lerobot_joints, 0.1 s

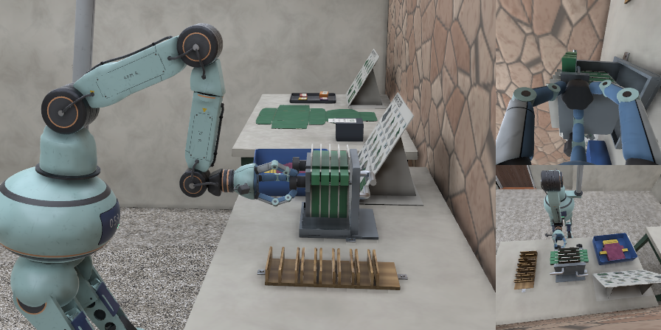R joints 0 52 131 0 -101 -153, 544 1 939, 100 0 1, 1 45 -89, 38, tips 0 -29 146, 23 14 145, -22 13 145. Torso joints 280. Base. Camera 622 -1631 1429, -11 96 -26, 99 11 -1
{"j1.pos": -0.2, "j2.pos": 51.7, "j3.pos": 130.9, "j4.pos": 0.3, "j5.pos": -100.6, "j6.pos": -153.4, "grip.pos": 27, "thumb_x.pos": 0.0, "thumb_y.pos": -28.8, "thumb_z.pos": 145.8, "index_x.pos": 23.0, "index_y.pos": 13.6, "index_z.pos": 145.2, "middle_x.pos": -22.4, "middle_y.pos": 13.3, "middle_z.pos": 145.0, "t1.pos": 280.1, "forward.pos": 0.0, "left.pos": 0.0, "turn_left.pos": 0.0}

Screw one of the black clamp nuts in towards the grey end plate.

{"j1.pos": -0.1, "j2.pos": 51.5, "j3.pos": 131.1, "j4.pos": -0.2, "j5.pos": -100.6, "j6.pos": -129.5, "grip.pos": 17, "thumb_x.pos": 0.0, "thumb_y.pos": -7.3, "thumb_z.pos": 136.1, "index_x.pos": -0.9, "index_y.pos": -0.5, "index_z.pos": 131.3, "middle_x.pos": 0.8, "middle_y.pos": -0.6, "middle_z.pos": 131.7, "t1.pos": 280.0, "forward.pos": 0.1, "left.pos": 0.0, "turn_left.pos": 0.0}
